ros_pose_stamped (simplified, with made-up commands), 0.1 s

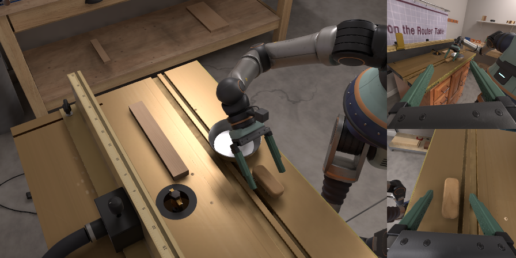R 334 -377 39, 49 54 -68, 75 -67 1, 80. L 436 113 236, -20 -98 -7, -96 18 22, 80. Camera 909 -382 824, -64 -20 -74, -28 96 -2
right_pose: {position: {x: 0.3337, y: -0.3770, z: 0.0390}, orientation: {x: -0.836, y: -0.376, z: -0.367, w: 0.160}}
right_gripper: {position: 0.0800}
left_pose: {position: {x: 0.4357, y: 0.1132, z: 0.2358}, orientation: {x: 0.524, y: -0.510, z: 0.369, w: 0.574}}
left_gripper: {position: 0.0800}

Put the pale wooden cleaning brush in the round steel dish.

right_pose: {position: {x: 0.3386, y: -0.3718, z: 0.0240}, orientation: {x: -0.836, y: -0.375, z: -0.368, w: 0.160}}
right_gripper: {position: 0.0680}
left_pose: {position: {x: 0.4357, y: 0.1133, z: 0.2357}, orientation: {x: 0.524, y: -0.510, z: 0.369, w: 0.574}}
